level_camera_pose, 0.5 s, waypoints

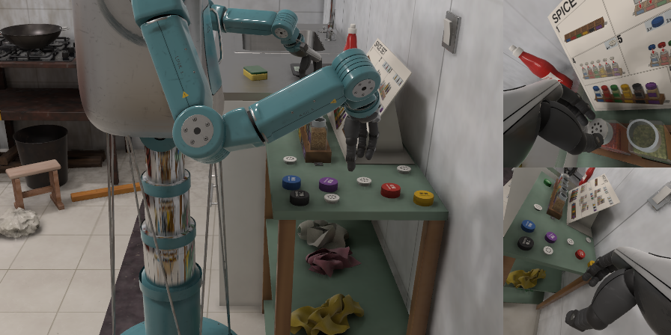R 217 467 1080, 0 100 0, 49 0 87, 54, tips 15 12 124, 21 81 126, 4 81 125. L 190 539 1838, 0 100 0, -75 0 -66, 25, tips 15 -27 124, 21 -66 126, 4 -67 126. Base. Camera 680, 1 41 91, 100 -1 0
R554617520500600500549500587054t500500500i500500500m500500500 L548635710500600500425500434025t500500500i500500500m500500500 B500500500

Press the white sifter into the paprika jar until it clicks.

Rt500501500 L547635709500600500425500434018t501496499i500505499m500503499
